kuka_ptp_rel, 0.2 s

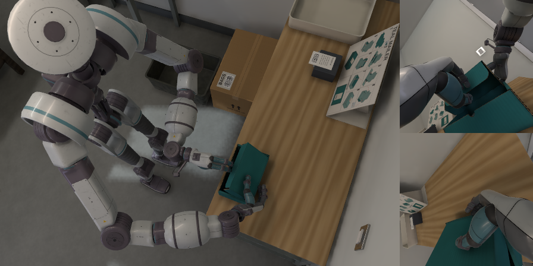R joints 43 33 -46 80 90 -56 66, 694 -42 885, -26 94 -21, 65 1 -76, 83, tips 23 6 153, 30 110 154, 6 110 154. L joints 32 25 -79 108 -70 -86 87, 554 -27 913, 86 18 -48, -49 1 -87, 21, tips 22 -36 153, 30 -76 154, 6 -80 155. Torso joints 563. Base. Camera 783 -402 2535, -23 28 -93, 91 39 -11

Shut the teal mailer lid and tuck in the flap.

R: PTP_REL {A1 -1.32, A2 0.57, A3 0.53, A4 1.64, A5 -1.11, A6 2.51, A7 -1.86}
R: GRIP(83.7)
L: PTP_REL {A1 -0.70, A2 0.01, A3 0.72, A4 1.09, A5 2.49, A6 0.19, A7 -1.45}
L: SET_index({index_x -0.1, index_y -1.4, index_z -0.3})
